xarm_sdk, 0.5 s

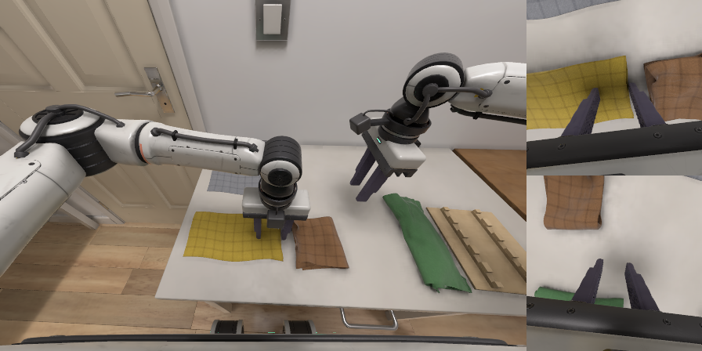R 424 -245 902, 0 0 -100, 100 -3 0, 40. L 344 -21 815, 0 2 -100, -4 -100 -2, 54. Base. Head 0 48. Camera 149 0 1260, 67 0 -74, 0 -100 0
right.set_servo_cartesian([424.0, -245.4, 902.1, -179.9, -0.2, 88.2])
right.set_gripper_position(268)
left.set_servo_cartesian([343.6, -20.5, 815.3, -178.6, 0.2, -2.0])
left.set_gripper_position(361)
base.move(0.0, 0.0, 0.0)
head.move(0.1, 48.1)

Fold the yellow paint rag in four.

right.set_servo_cartesian([424.0, -245.4, 902.2, -179.9, -0.2, 88.2])
left.set_servo_cartesian([343.6, -21.1, 809.6, -178.6, 0.2, -2.0])
